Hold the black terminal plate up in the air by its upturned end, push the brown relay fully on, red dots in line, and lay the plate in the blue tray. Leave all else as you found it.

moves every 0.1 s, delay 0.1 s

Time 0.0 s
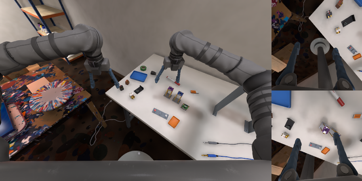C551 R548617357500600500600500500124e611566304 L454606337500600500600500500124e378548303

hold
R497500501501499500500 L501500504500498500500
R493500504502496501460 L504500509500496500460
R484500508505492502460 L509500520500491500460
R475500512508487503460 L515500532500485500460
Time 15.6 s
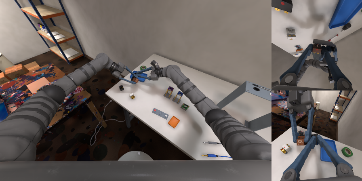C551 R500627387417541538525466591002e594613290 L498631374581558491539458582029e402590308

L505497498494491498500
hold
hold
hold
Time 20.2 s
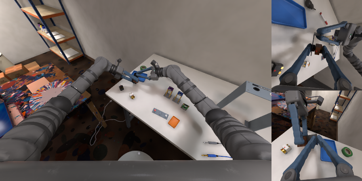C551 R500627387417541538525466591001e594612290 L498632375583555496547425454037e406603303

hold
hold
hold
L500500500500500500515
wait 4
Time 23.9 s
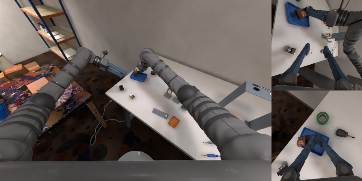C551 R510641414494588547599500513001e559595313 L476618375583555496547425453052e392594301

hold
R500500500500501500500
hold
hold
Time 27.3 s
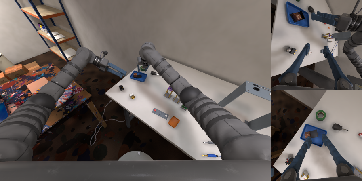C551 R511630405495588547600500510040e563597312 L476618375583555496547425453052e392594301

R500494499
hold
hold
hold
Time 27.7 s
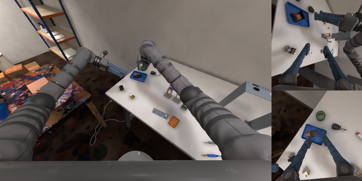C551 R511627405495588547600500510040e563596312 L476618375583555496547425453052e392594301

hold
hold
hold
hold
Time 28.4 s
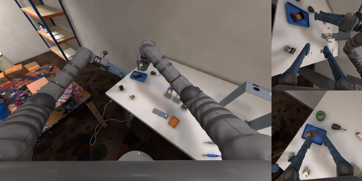C551 R511627405495588546600500510040e563596312 L476618375583555496547425453052e392594301

done
